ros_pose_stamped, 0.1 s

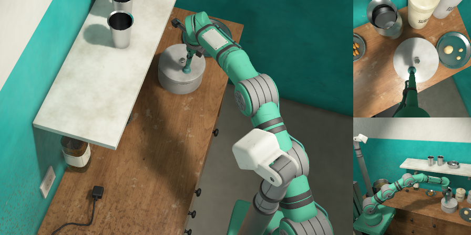R 666 496 100, 13 10 -99, 96 -27 10, 0. Camera -495 279 1704, 51 10 -86, 28 -96 5
pose: {position: {x: 0.6661, y: 0.4958, z: 0.0997}, orientation: {x: -0.794, y: -0.602, z: -0.082, w: 0.002}}
gripper: {position: 0.0000}

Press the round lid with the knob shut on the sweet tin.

pose: {position: {x: 0.6674, y: 0.4986, z: 0.0978}, orientation: {x: -0.794, y: -0.602, z: -0.081, w: 0.007}}
